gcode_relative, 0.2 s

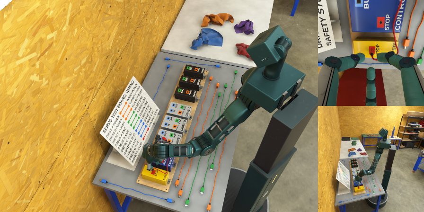R 285 446 160, 4 0 -100, -100 -1 -4, 28, tips 0 -22 152, 19 11 152, -19 11 152. Base. Camera -333 847 1556, 50 -38 -78, -65 -76 -5

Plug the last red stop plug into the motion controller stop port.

G91 G1 X14.0 Y-30.1 Z7.6 A1.5 B-8.6 C-1.2 S17.4
M100 (thumb) 0.0 1.4 -0.3
M100 (index) -1.8 -1.0 -0.8
M100 (middle) 1.3 -0.5 -0.8
